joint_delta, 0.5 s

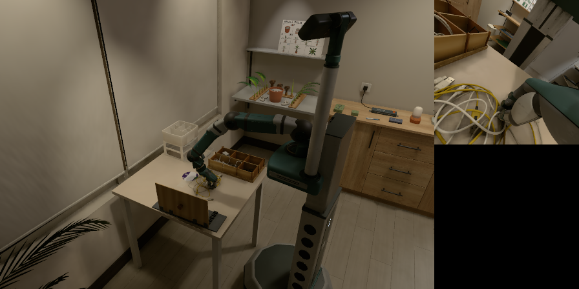R joints -14 84 60 69 -166, 526 97 17, 9 -13 -99, -99 -6 -8, 0, tips 15 41 125, 23 50 125, 6 50 124. Torso joints 757. Base. Camera -329 1239 1151, 50 -70 -51, -82 -58 0

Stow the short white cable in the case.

R500486514501500501t502519492i498491496m500493496 B500500500
